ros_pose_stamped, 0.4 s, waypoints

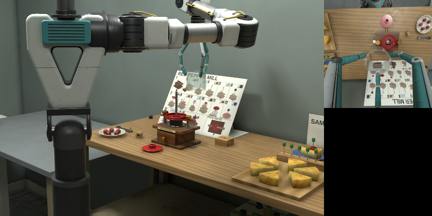R 419 -539 312, 0 0 -100, 100 9 0, 79, tips 0 -45 199, 40 23 199, -40 23 199. Base. Camera -1366 -18 566, 96 -20 -21, -20 -98 1
pose: {position: {x: 0.4191, y: -0.5393, z: 0.3118}, orientation: {x: 0.676, y: 0.737, z: 0.000, w: 0.002}}
gripper: {position: 0.0786}
thumb: {thumb_x: 0.0000, thumb_y: -0.0454, thumb_z: 0.1992}
index: {index_x: 0.0398, index_y: 0.0229, index_z: 0.1995}
middle: {middle_x: -0.0396, middle_y: 0.0230, middle_z: 0.1993}
base: {forward: 0.0000, left: 0.0000, turn_left: 0.000}

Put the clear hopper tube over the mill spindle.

pose: {position: {x: 0.4447, y: -0.4619, z: 0.3117}, orientation: {x: 0.669, y: 0.744, z: 0.000, w: 0.001}}
gripper: {position: 0.0641}
thumb: {thumb_x: 0.0000, thumb_y: -0.0356, thumb_z: 0.1984}
index: {index_x: 0.0266, index_y: 0.0153, index_z: 0.1977}
middle: {middle_x: -0.0261, middle_y: 0.0147, middle_z: 0.1976}
